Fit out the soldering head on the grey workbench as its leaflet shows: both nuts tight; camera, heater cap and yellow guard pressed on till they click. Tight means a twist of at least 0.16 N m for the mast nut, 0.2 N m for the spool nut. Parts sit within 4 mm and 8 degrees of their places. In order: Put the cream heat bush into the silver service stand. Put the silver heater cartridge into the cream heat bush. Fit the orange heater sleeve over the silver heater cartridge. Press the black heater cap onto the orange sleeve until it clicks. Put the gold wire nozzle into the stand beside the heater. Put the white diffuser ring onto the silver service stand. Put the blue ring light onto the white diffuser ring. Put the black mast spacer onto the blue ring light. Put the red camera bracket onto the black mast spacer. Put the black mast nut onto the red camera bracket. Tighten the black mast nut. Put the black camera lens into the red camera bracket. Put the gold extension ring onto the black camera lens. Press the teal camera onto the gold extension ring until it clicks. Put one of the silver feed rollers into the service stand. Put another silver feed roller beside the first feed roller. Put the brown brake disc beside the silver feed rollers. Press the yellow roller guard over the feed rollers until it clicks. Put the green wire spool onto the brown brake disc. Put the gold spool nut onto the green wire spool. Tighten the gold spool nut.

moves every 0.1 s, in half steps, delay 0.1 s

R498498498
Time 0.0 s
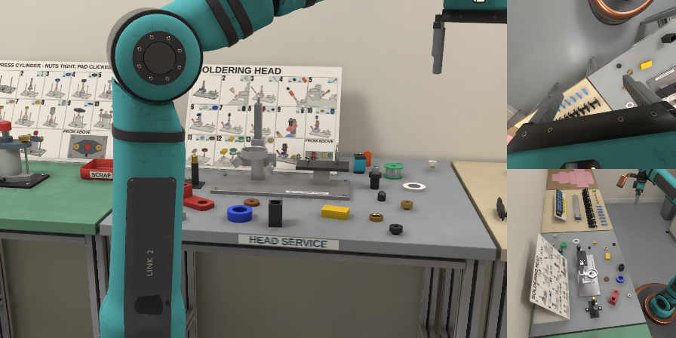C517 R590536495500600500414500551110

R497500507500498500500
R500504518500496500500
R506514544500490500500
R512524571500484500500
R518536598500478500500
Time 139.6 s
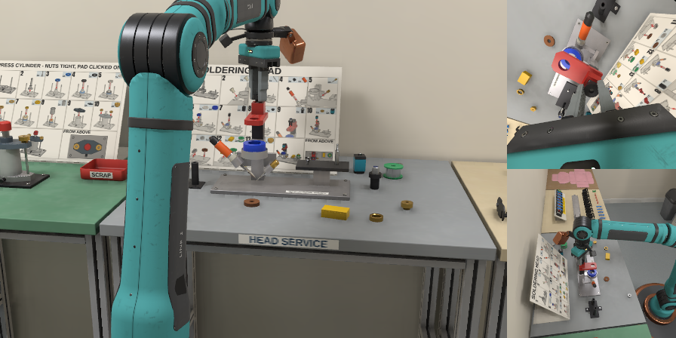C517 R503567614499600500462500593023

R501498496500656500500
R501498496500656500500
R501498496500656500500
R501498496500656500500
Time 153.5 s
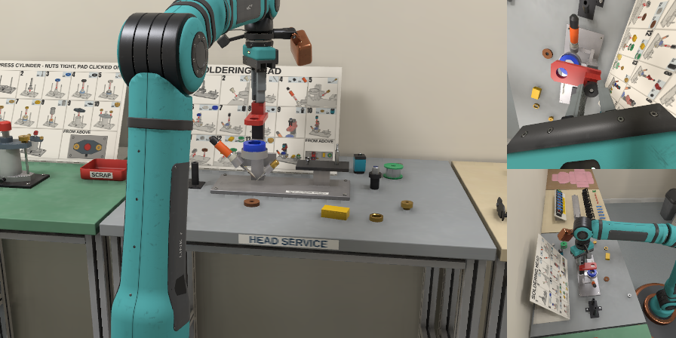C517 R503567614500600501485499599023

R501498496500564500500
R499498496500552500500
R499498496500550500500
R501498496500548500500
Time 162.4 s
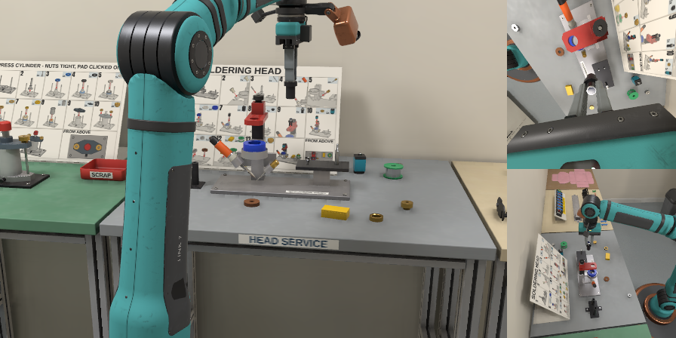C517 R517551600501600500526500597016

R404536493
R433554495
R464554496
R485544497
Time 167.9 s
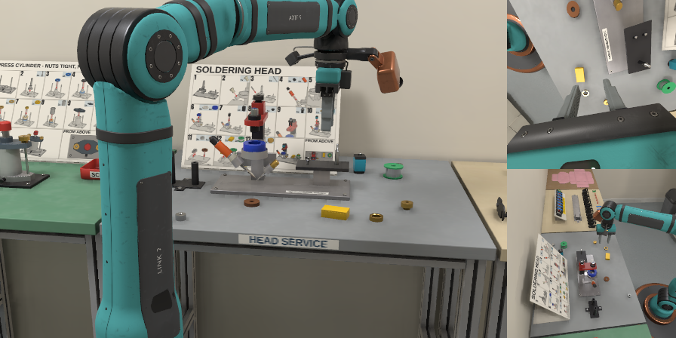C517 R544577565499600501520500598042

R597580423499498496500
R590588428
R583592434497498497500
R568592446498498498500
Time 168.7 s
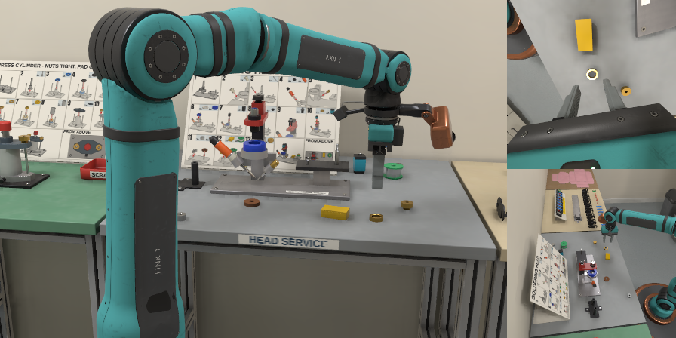C517 R565602549499600500518500598042

hold
hold
hold
R498498500
hold
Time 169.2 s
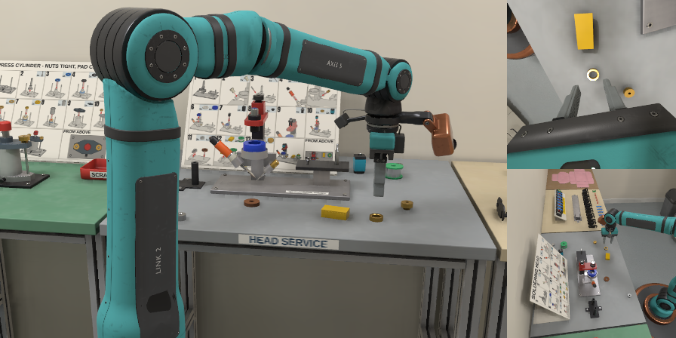C517 R566604549500600500519501598042

hold
hold
hold
R496498501
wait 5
R498508500
R498520500502498500500
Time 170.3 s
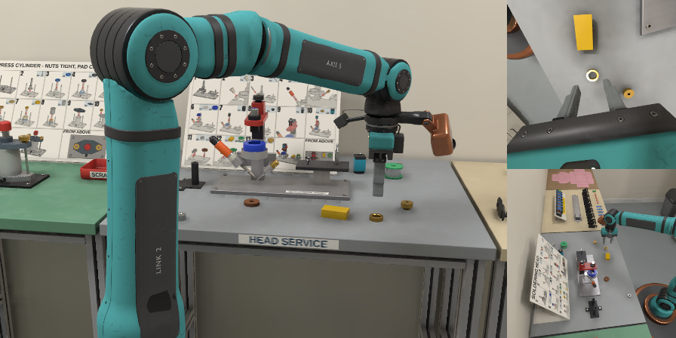C517 R565604549500600500519501598042

R498544502
R500560502
R500566500
R500562500
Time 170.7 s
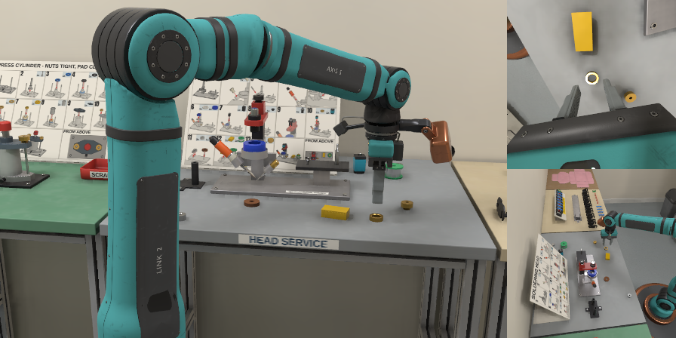C517 R565609549500600500518500598042

R498548498
R498532498
R498518498
hold
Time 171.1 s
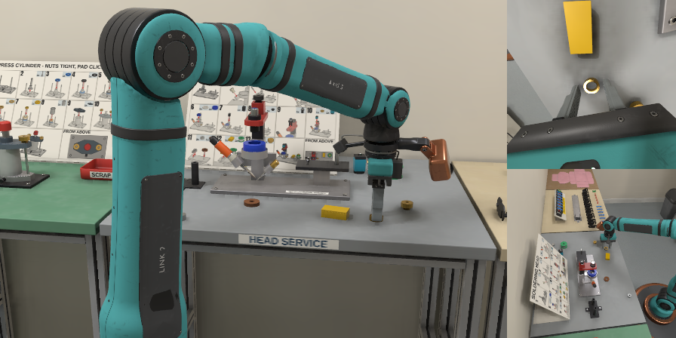C517 R566618549500600500518500598042

hold
R498498500500500500460
R498498500500500500460
R498498500500500500460
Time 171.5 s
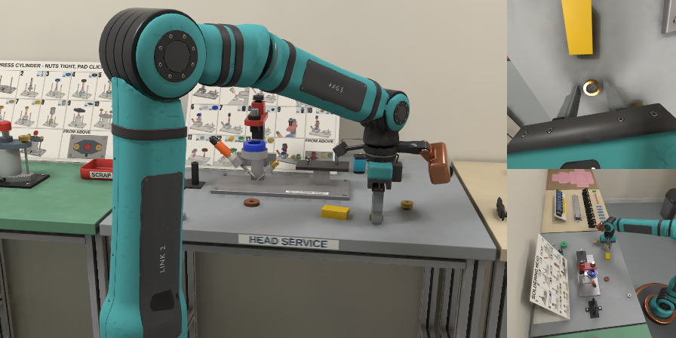C517 R566619549500600500518500598041

hold
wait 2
R498484498
R496468499
R489436507
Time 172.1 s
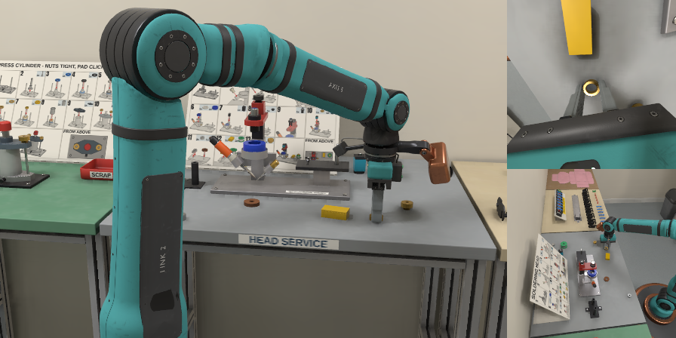C517 R566618549500600500518500598027

R477410515
R460388530
R442378542
R428378551
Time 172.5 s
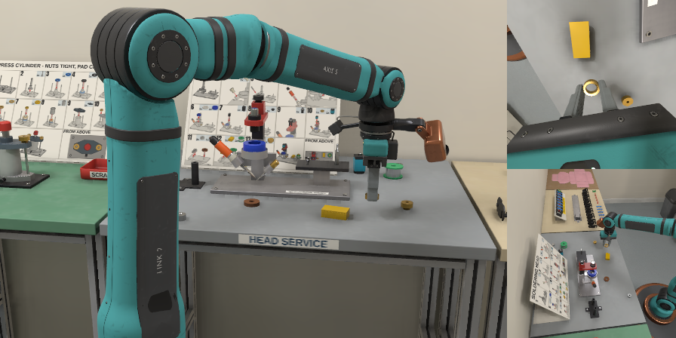C517 R562605552500600500518500598027

R419382559
R414386563
R410390565502498500500
R407394568
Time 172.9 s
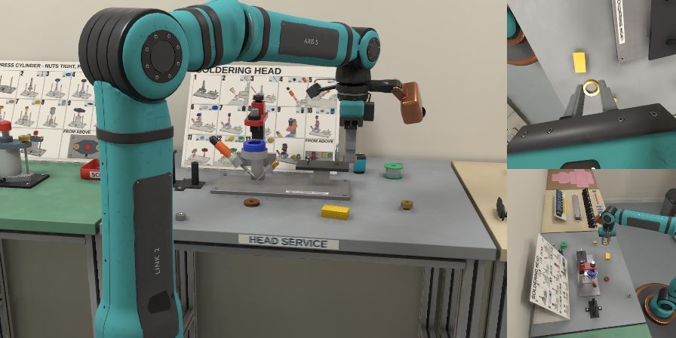C517 R550587561500600500518500598027

R403398571
R402402573500498502500
R400406574
R396410577500498502500
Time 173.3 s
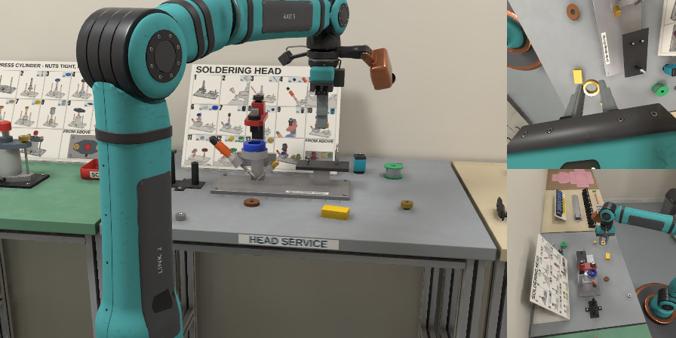C517 R536572572501600500517499599027

R392414578
R389424580502498502500
R388438583
R388466585
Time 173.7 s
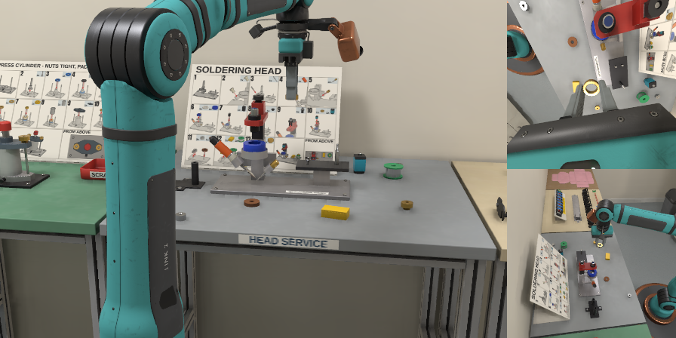C517 R520559584501600501516499599027

R393494582500498502500
R412526565
R436550545
R465554524
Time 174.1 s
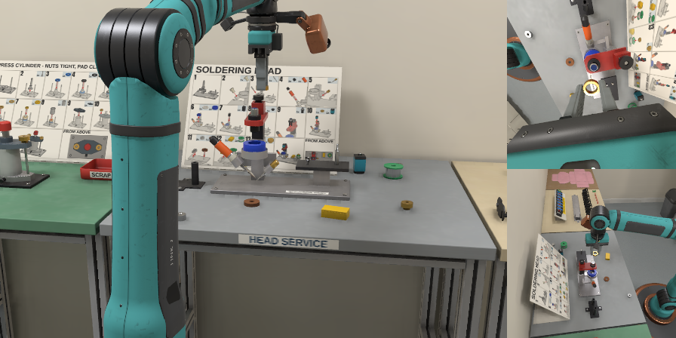C517 R503559597501600501515499599027

R484546510
R495528503
hold
hold
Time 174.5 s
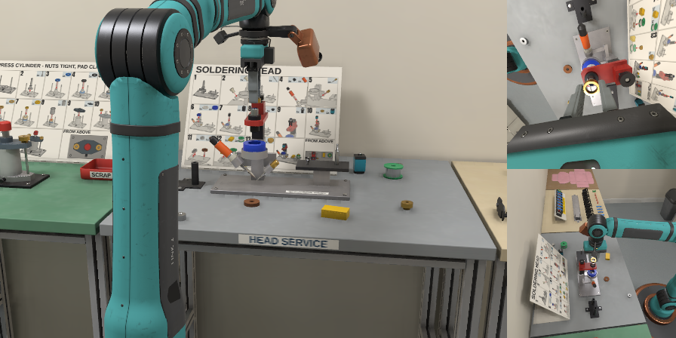C517 R501565599500600501515499599027

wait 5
R501498496
hold
hold
hold
hold
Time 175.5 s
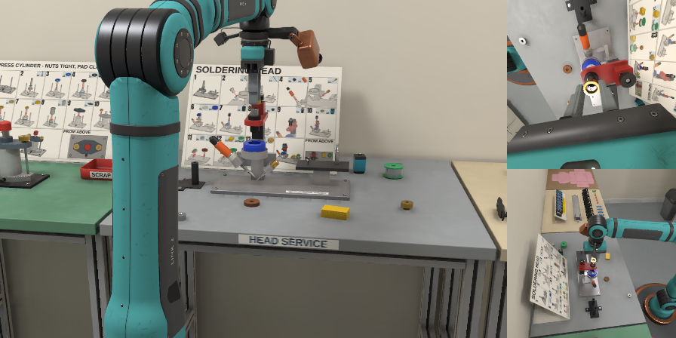C517 R501566599500600501515499599027

hold
R500500498
R498504498
R498512498
R500518498
R500524498
R500526498
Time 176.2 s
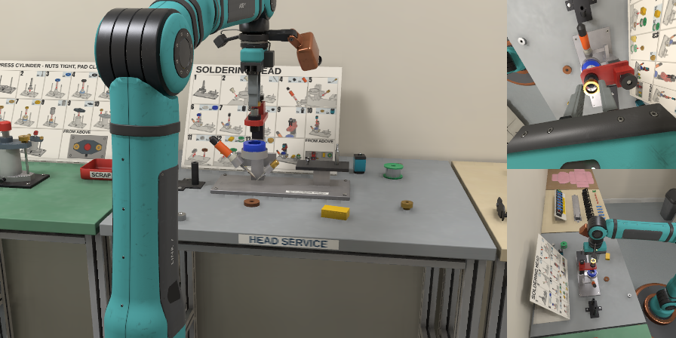C517 R501568599500600501515499599027

R500524498
R500518498
hold
hold
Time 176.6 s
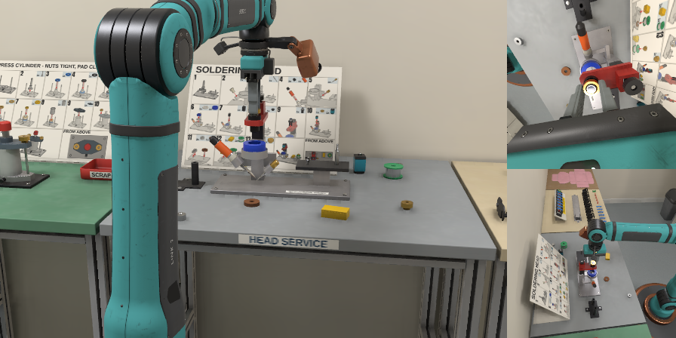C517 R501571599500600501515499599027

hold
hold
R500498498500500500510
R500498498500500500509
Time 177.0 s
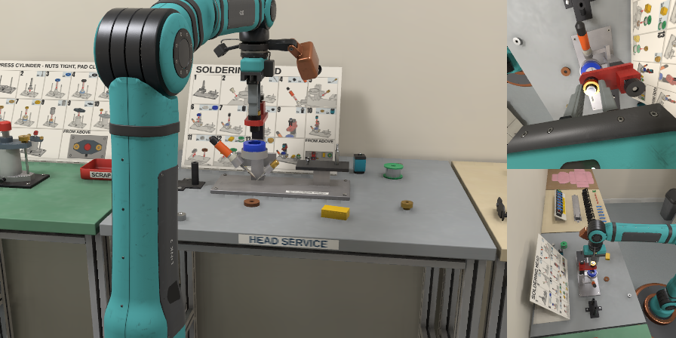C517 R501572599500600501515499599031

hold
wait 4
R501486496
R501472496
R505448497
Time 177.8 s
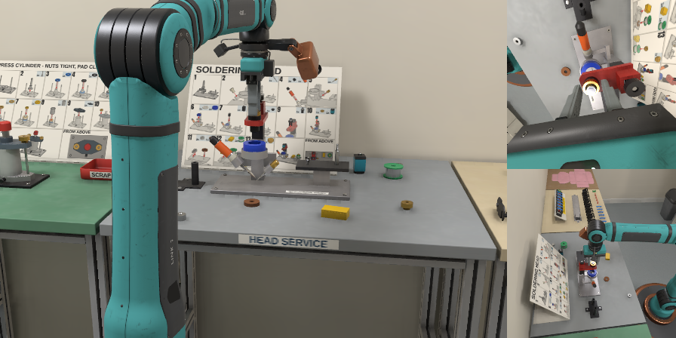C517 R501572599500600501515499599036

R514430499500498500500
R540426505
R568434511500496500507
R601458520500494500500
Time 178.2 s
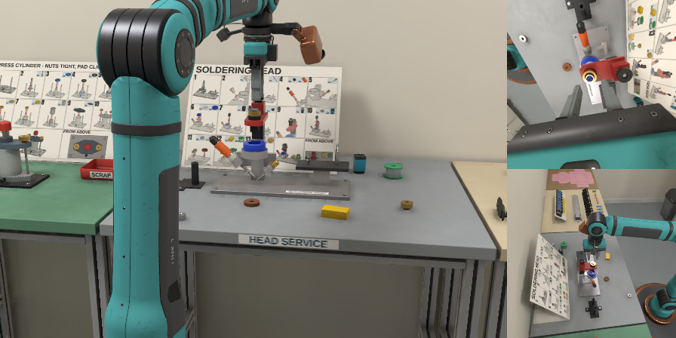C517 R506561599500600501514499599042

R623484528500492500500
R635510533500492500500
R636528539500492500500
R635542543500492498500
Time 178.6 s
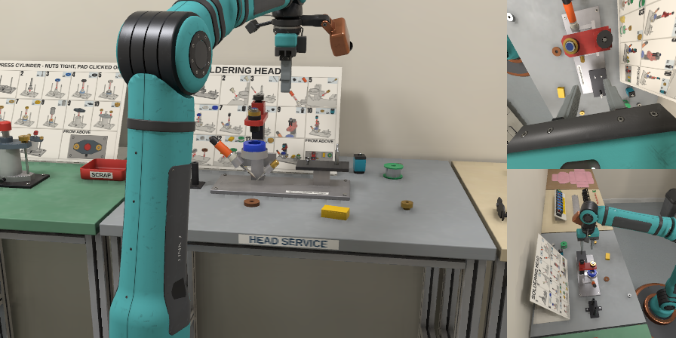C517 R525560605499600501510499600043

R631550546500492498500
R628556551500494498500
R625560554
R620564557500496500500
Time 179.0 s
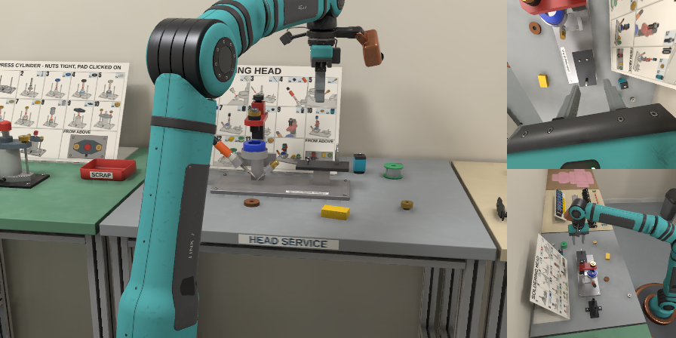C517 R545568612500600500506500600043

R616568560500496500500
R607574564500494500500
R598582570
R578592575502494498500
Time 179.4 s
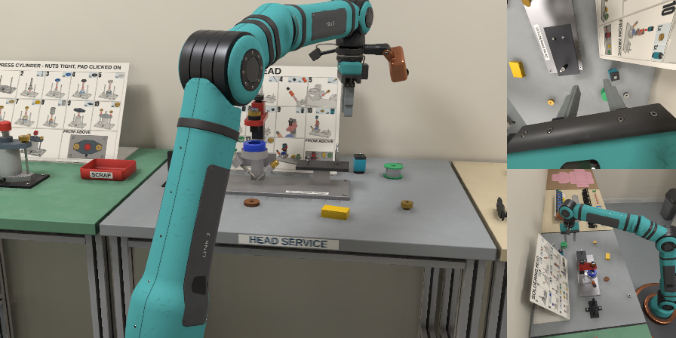C517 R562580622499600500503500600043

R560600575
R537598565502496498500
R520590551500496500500
R507572531
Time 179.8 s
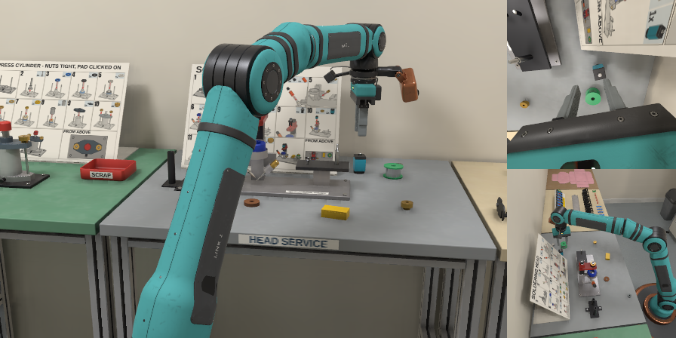C517 R570595633500600500501500600043

R502550516
R499528506
hold
hold
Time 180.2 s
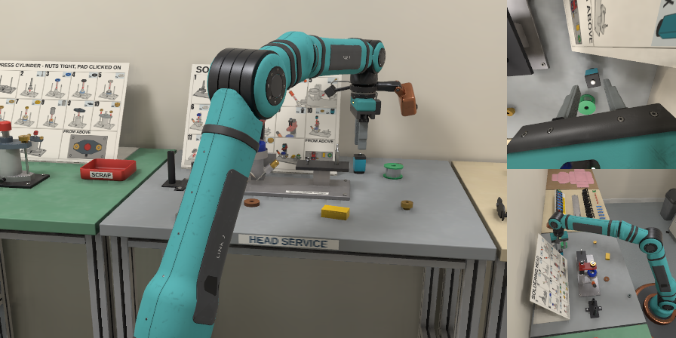C517 R571602635499600500500500600043

hold
R500498498
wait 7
R498498498
hold
hold
R498504500
R498514500
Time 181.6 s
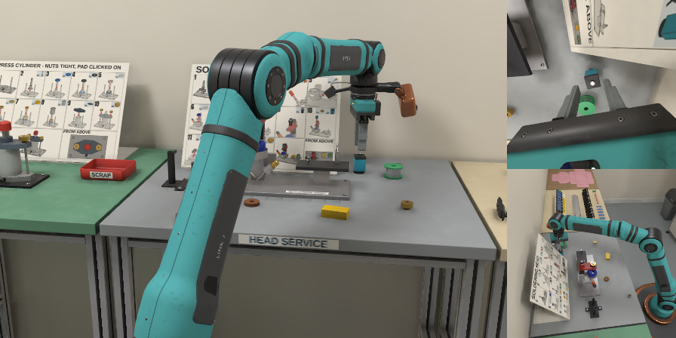C517 R570602635500600500500500600043

R498530502500502498500
R500544502
R500550500
R500546500
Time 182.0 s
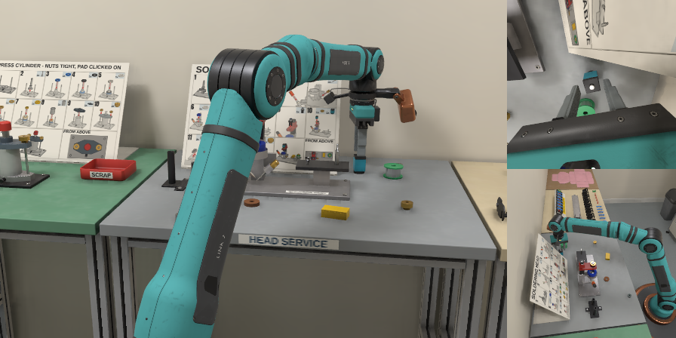C517 R570607636500600500501500600043

R500536498
R498522498
R498512498
hold
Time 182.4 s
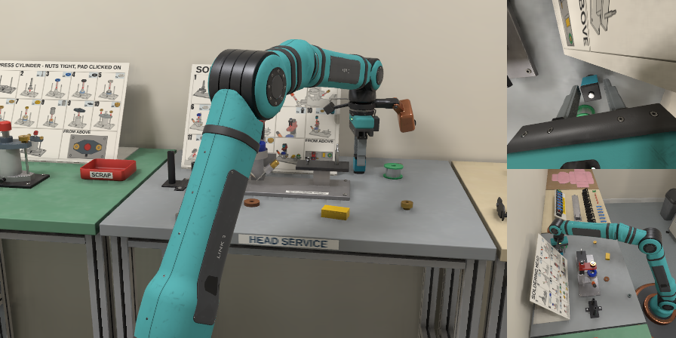C517 R571613636500600500501500600043

hold
R500498498502500500460
R500498498500500500460
R500496498500500500460
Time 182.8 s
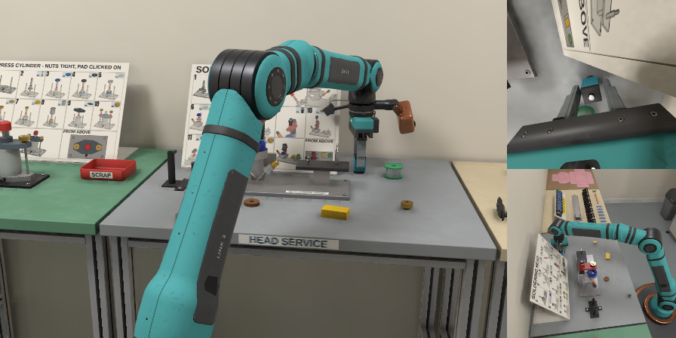C517 R570614636500600500501500600028

R500496500500500500490
R500496500500500500490
R500496498500500500490
hold
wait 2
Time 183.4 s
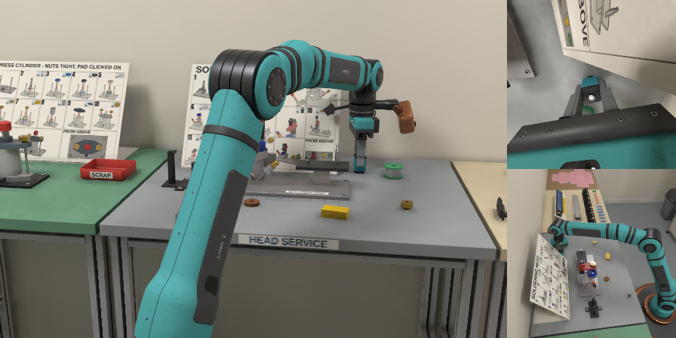C517 R571614636500600500501500600028

hold
R498484498
R498466498
R490434494
R483404487
R466378477502502500500
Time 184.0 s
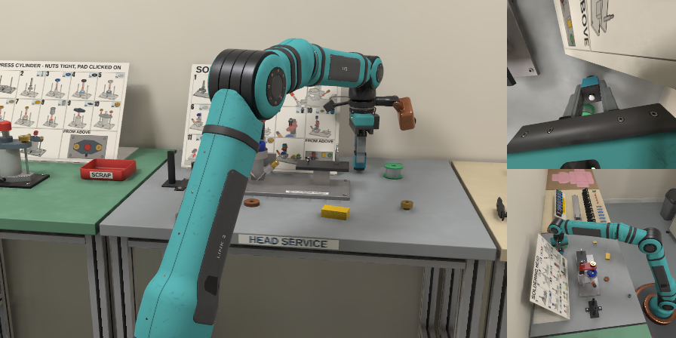C517 R570610636500600500501500600028

R449366466
R433364460500504500500
R422366454500504500500
R413372452500506500500
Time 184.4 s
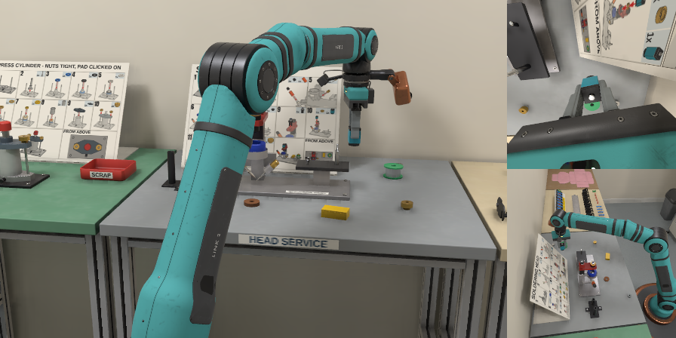C517 R564591632501600501502499600028

R408376449500506500500
R404380446500506500500
R397386445
R393392444500506500500
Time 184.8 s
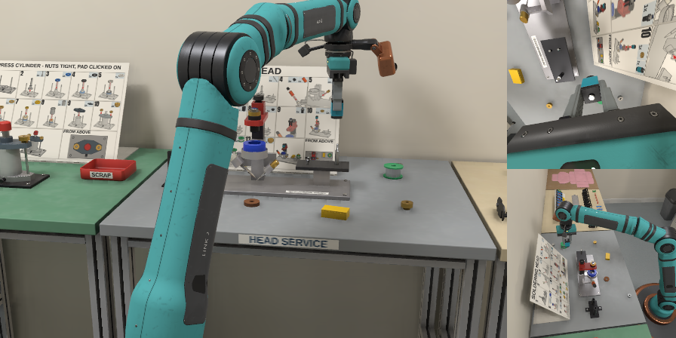C517 R551572624501600501506499600028

R388398441500506502500
R383406438500508502500
R381416437
R374428434500508500500
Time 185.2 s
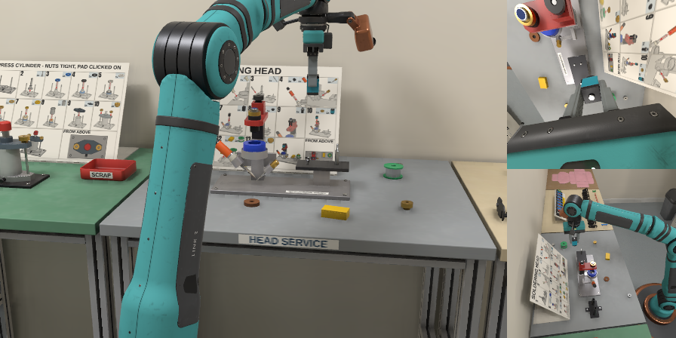C517 R534556616501600501509499600028

R372444431500508500500
R372472431500508500500
R378498433500506502500
R404532446500506502500
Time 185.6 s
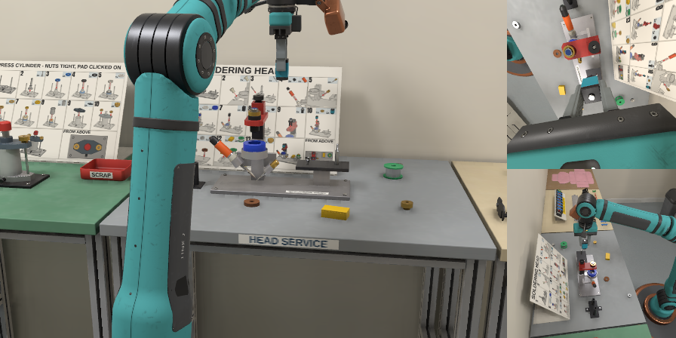C517 R515547606501600501513499599028

R432552460
R462556478
R481548488
hold
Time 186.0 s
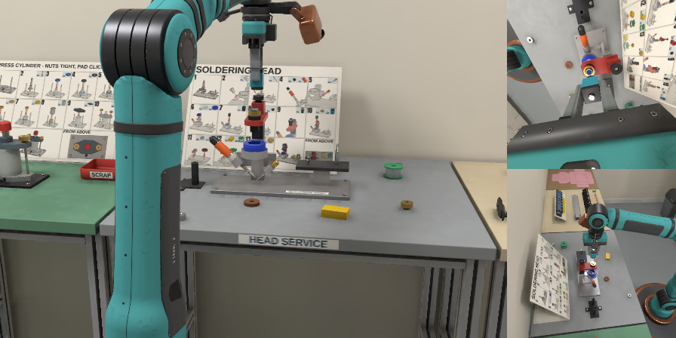C517 R502553599501600501515499599028

R497514497
hold
hold
hold
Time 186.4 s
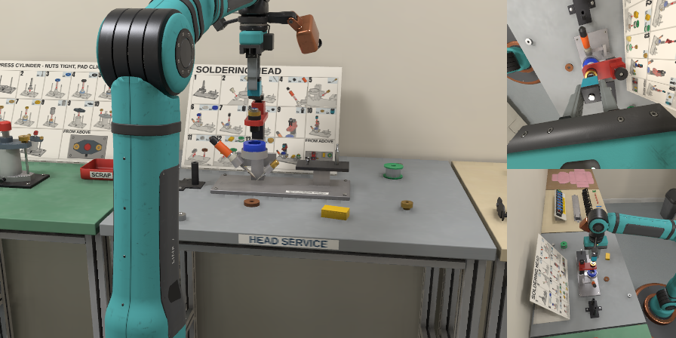C517 R501557599500600501516499599028

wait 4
R499500496
R499506496500500498500
R499516496
R500526498
R502530498
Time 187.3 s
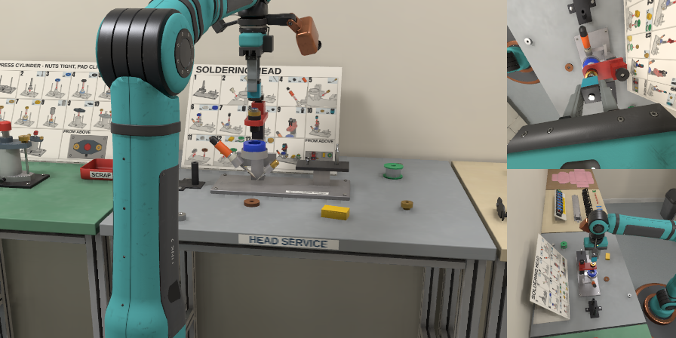C517 R501560599501600501515499599028

R502528498
R502522498
R500516498
R500510498
